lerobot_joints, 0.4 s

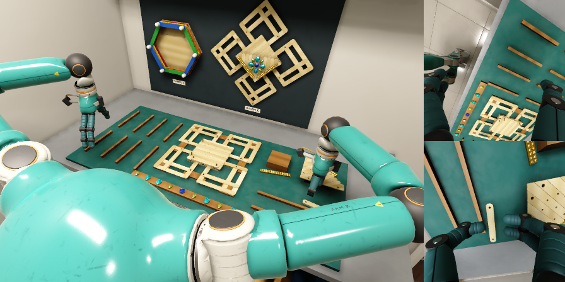R joints 94 92 -70 98 98 -83 42, 504 -401 881, 1 0 -100, 98 -21 1, 27, tips 0 -22 129, 12 22 130, -12 22 130. L joints 122 105 -81 124 -70 92 66, 392 338 983, 1 0 -100, 94 33 1, 126, tips 0 88 138, 12 -86 139, -12 -87 139. Torso joints 395. Base. Camera -162 -289 1507, 75 28 -60, 36 -93 2
{"right_j1.pos": 94.2, "right_j2.pos": 91.8, "right_j3.pos": -69.6, "right_j4.pos": 98.1, "right_j5.pos": 98.3, "right_j6.pos": -83.5, "right_j7.pos": 41.6, "right_grip.pos": 21, "right_thumb_x.pos": 0.0, "right_thumb_y.pos": -22.3, "right_thumb_z.pos": 129.1, "right_index_x.pos": 11.5, "right_index_y.pos": 21.7, "right_index_z.pos": 130.3, "right_middle_x.pos": -11.5, "right_middle_y.pos": 21.7, "right_middle_z.pos": 130.3, "left_j1.pos": 121.9, "left_j2.pos": 104.9, "left_j3.pos": -81.3, "left_j4.pos": 124.2, "left_j5.pos": -69.9, "left_j6.pos": 91.8, "left_j7.pos": 65.9, "left_grip.pos": 100, "left_thumb_x.pos": 0.0, "left_thumb_y.pos": 88.0, "left_thumb_z.pos": 137.9, "left_index_x.pos": 11.5, "left_index_y.pos": -86.4, "left_index_z.pos": 139.0, "left_middle_x.pos": -11.5, "left_middle_y.pos": -86.7, "left_middle_z.pos": 138.8, "t1.pos": 394.7, "forward.pos": 0.0, "left.pos": 0.0, "turn_left.pos": 0.0}

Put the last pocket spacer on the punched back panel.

{"right_j1.pos": 87.9, "right_j2.pos": 96.4, "right_j3.pos": -70.0, "right_j4.pos": 92.1, "right_j5.pos": 99.7, "right_j6.pos": -78.7, "right_j7.pos": 27.9, "right_grip.pos": 21, "right_thumb_x.pos": 0.0, "right_thumb_y.pos": -21.7, "right_thumb_z.pos": 129.2, "right_index_x.pos": 11.5, "right_index_y.pos": 20.9, "right_index_z.pos": 130.2, "right_middle_x.pos": -11.5, "right_middle_y.pos": 21.0, "right_middle_z.pos": 130.2, "left_j1.pos": 121.9, "left_j2.pos": 104.9, "left_j3.pos": -81.3, "left_j4.pos": 124.2, "left_j5.pos": -70.0, "left_j6.pos": 91.9, "left_j7.pos": 65.9, "left_grip.pos": 100, "left_thumb_x.pos": 0.0, "left_thumb_y.pos": 88.2, "left_thumb_z.pos": 137.8, "left_index_x.pos": 11.5, "left_index_y.pos": -86.1, "left_index_z.pos": 139.3, "left_middle_x.pos": -11.5, "left_middle_y.pos": -86.5, "left_middle_z.pos": 138.8, "t1.pos": 394.7, "forward.pos": 0.0, "left.pos": -0.3, "turn_left.pos": 0.0}
